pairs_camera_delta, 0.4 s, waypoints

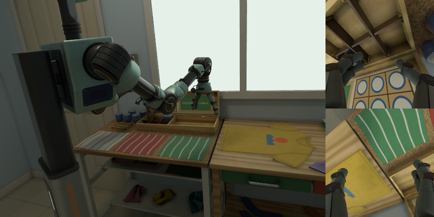R 220 4 1211, 10 95 30, -62 -17 76, 126, tips 0 -75 146, 12 74 147, -12 74 147. L -74 14 1610, 39 79 48, -59 -19 79, 65, tips 0 42 145, 12 -41 147, -12 -41 146. Base. Camera 599, -10 -95 -30

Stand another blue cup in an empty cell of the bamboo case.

R: position x=+0 y=+0 z=+0 rotation rx=+0.1 ry=+0.0 rz=+0.0 | L: position x=-87 y=-4 z=+38 rotation rx=-1.7 ry=-6.9 rz=-1.1 grip=+1 thumb thumb_x=+0 thumb_y=+0 thumb_z=+0 index index_x=+0 index_y=+0 index_z=+0 middle middle_x=+0 middle_y=+0 middle_z=+0 | base forward=+0 left=+0 turn_left=+0.0
